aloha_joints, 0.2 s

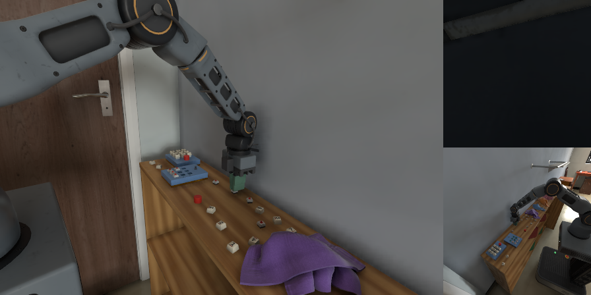R joints -4 54 80 0 46 13, 601 37 26, 0 0 -100, -16 -99 0, 3. Torso joints 464. Base. Camera 164 -386 318, 63 72 -28, 75 -66 2
[-0.068, 0.947, 1.392, 0.002, 0.801, 0.229, 0.03, 0.464, 0.000, 0.000, 0.000]

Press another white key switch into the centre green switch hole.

[-0.083, 0.900, 1.417, 0.001, 0.822, 0.244, 0.00, 0.465, 0.000, 0.000, 0.000]
